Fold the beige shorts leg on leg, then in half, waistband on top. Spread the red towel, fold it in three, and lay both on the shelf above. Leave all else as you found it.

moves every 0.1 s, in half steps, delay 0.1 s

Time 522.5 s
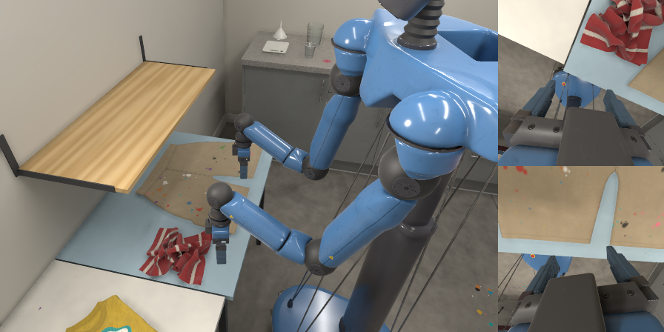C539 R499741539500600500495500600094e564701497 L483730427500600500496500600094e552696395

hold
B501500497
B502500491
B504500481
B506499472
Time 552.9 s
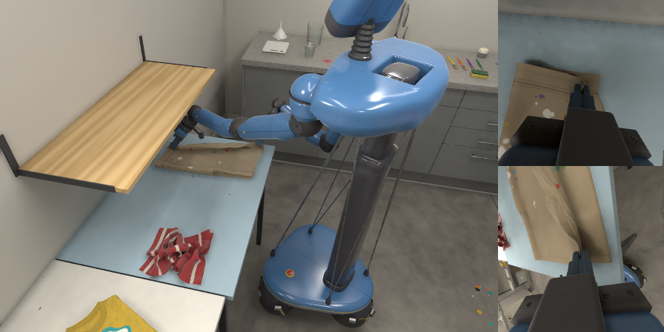C539 R518767620457578454518557580003e604747601 L409767616446584496521518596005e496703562

hold
hold
hold
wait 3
R501496501503500500506 L500500503504500498510
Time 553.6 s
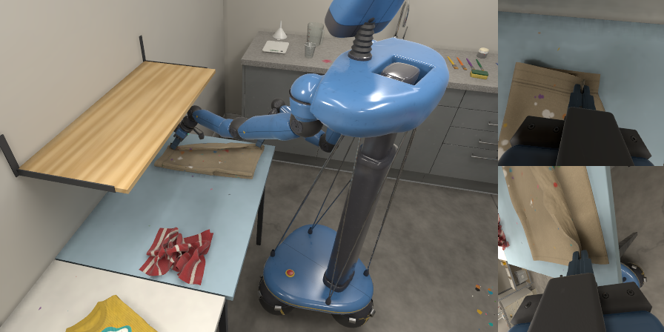C539 R518768621458578454518557580003e604746602 L409768616446584497522518596005e496703562

R502494504507500498522 L500500506508500500521
R503496508511500497500 L500500508511500500500
R503496514515500495528 L505500513516502498520
R503496517517500497500 L506498517516502498500
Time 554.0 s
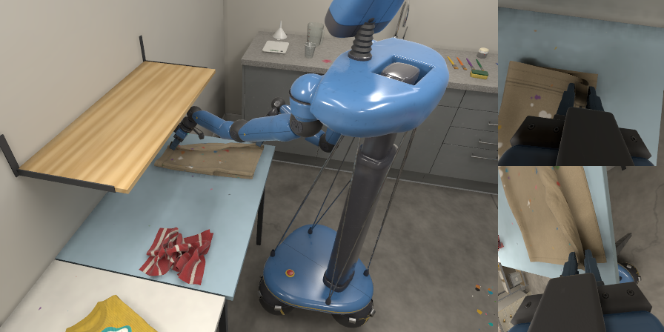C539 R518767622459581459519552583024e603746602 L409768617447585503522511597031e497705560

R503498517517500497506 L508500518516500498505
R505500518515500495500 L506498522516500498500
R505500521515500495503 L509502522514500497503
R506500522517500497500 L508500524515500495500
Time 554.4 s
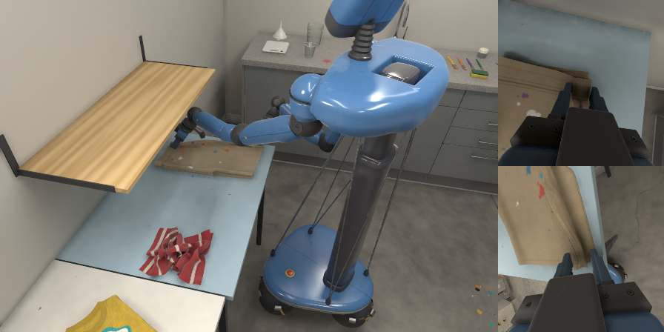C539 R519767626461587470521540589040e603746602 L411768622448585513522499597040e498709558

R506500525516500498500 L508498524517500497500
R506500528514500497500 L511496524517500497500
R508500532513500495500 L512498525515500495500
R508498535513500495500 L512496525517500497500
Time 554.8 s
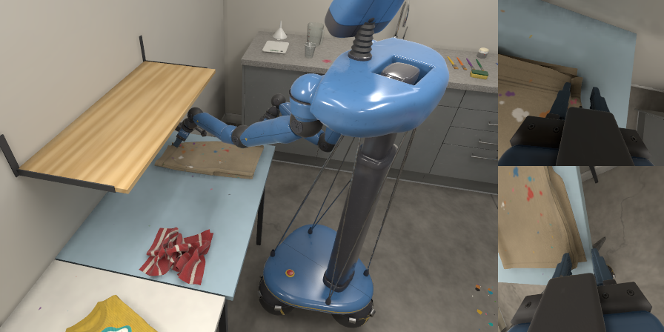C539 R521767632464591480522529593040e602746602 L413767627451584523522486597040e499710558

R508498535513500498500 L513494524517500497500
R507498531513500498500 L515494522517500497500
R508496527513500498500 L513490521515500495500
R506490522513500498500 L513490518510500495500
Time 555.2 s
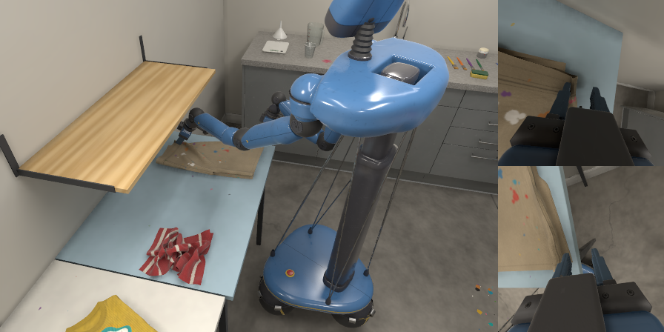C539 R522767640466593489522520596040e601746603 L416766632453582534521473594040e500713557

R503484517511500500500 L515486514
R503476514510500501500 L516478512501502499500
R503472511509500503500 L516472509501502499500
R503474508507500501500 L513474507501500499500
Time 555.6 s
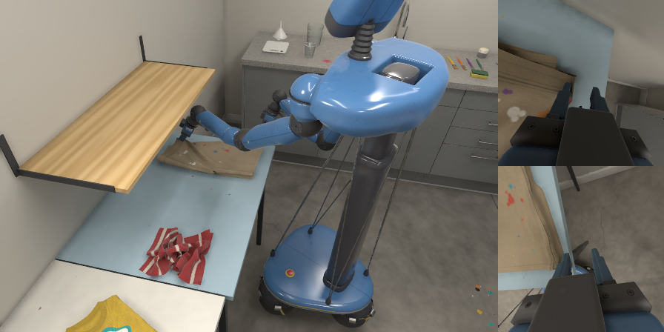C539 R523763644465594497522512597040e600745604 L419762635455582537521470593040e501714557

R502480504506500500500 L510482504501500499500
R500488503 L504490501
hold
hold
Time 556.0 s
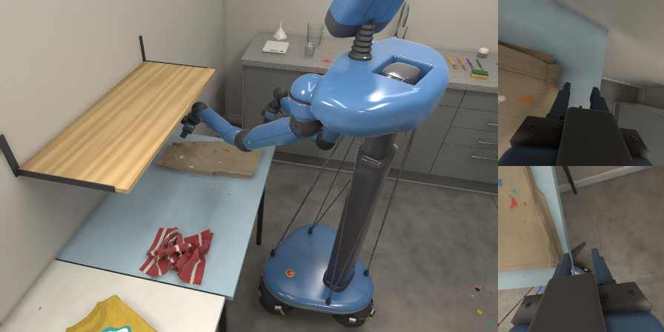C539 R523759645465594500522509597040e599745604 L421759636456582537521469593040e502715557

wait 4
L501498501
hold
hold
L500500500
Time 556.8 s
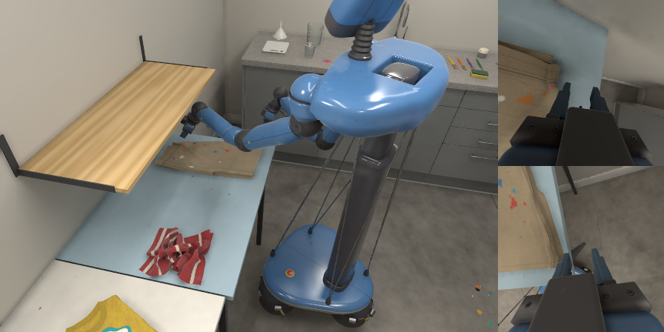C539 R523759645465594500522509597040e599745604 L421759636456582537521469593040e502715557

hold
L500500497
L501498493 B502500498
L502498486500498500500 B504501496
L504500482 B507501495
L505502474500498500500 B508501494
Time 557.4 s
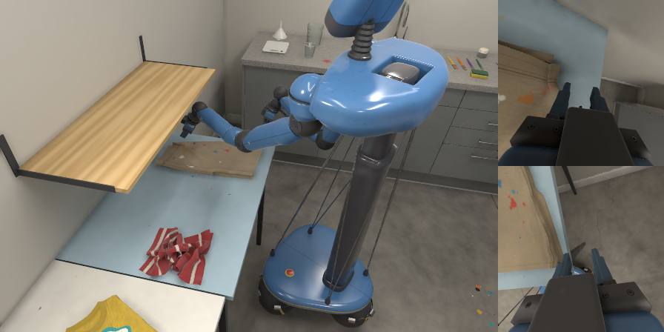C539 R524759646465594500522509597040e599745605 L421759636456582537521469593040e502716557

L505502469500496500500 B510501492
L506500464500496500500 B512502490
L509498462500496500500 B513502489
L509502459500496500500 B513502489
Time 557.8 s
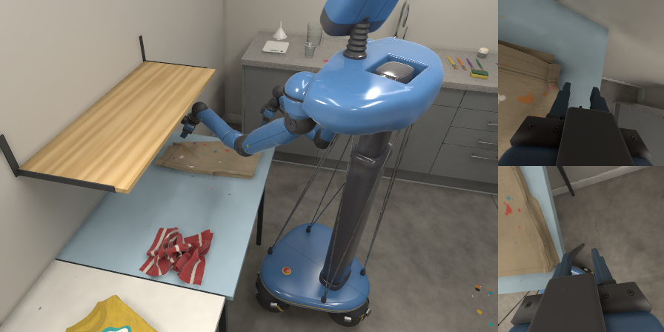C539 R522759650465594501525509596040e597745607 L421759636456581537521469593040e502722557

L509502456500494500500 B514502489
L509500453500494500500 B515502488
L509498453500496500500 B516502487
L510500454500496500500 B515502487
